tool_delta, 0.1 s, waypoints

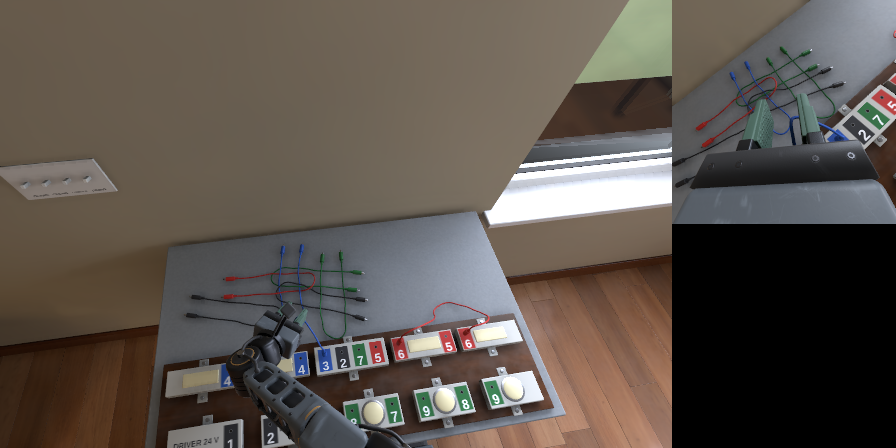R -81 839 292, 39 48 78, 90 -1 -44, 32. Base. Camera 1003, 2 84 55, 100 -2 0

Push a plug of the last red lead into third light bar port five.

R509501496499506503500 B500500500
